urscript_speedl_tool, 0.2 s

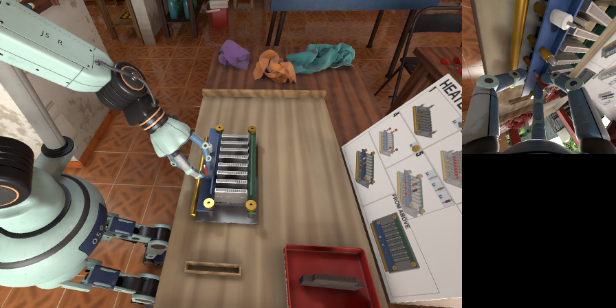R -90 463 334, 53 82 -22, 78 -58 -25, 23, tips 0 -32 146, 12 6 146, -13 5 146. Base. Camera 566, -3 77 64, 100 3 0

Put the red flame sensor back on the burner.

speedl(in_tool([0.001, -0.005, 0.007, 0.00, 0.00, 0.00]), a=5)
rq_move(240)
set_thumb([0.000, 0.000, 0.000])
set_index([0.000, 0.000, 0.000])
set_middle([0.000, 0.000, 0.000])
set_base([0.000, 0.000, 0.00])
